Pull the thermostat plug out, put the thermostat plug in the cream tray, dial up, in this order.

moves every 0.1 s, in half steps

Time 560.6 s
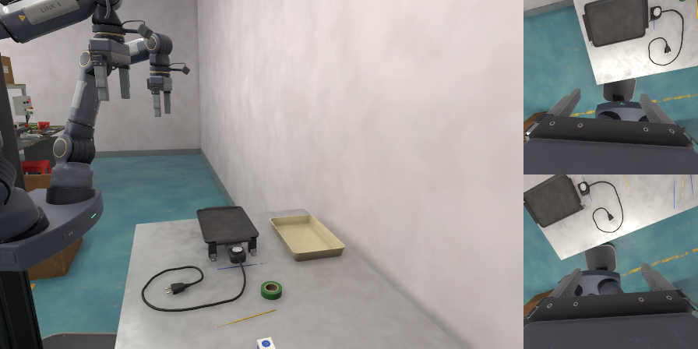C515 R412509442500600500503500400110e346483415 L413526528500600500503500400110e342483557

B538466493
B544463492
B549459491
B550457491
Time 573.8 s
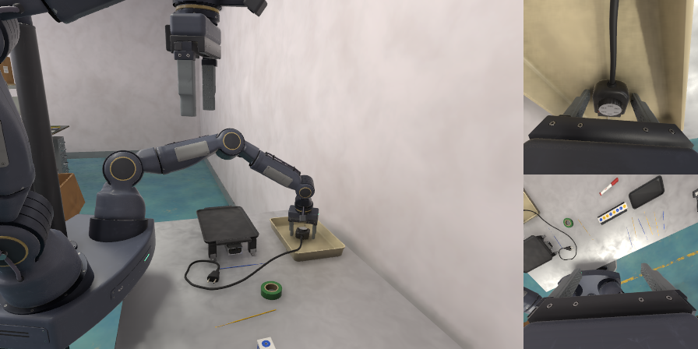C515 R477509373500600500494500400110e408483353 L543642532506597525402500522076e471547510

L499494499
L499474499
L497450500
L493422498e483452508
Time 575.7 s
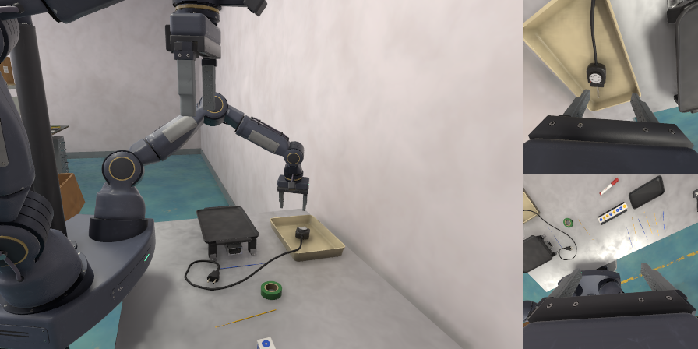C515 R477509373500600500494500400110e408483353 L531610528506597525403500522076e458518512

done
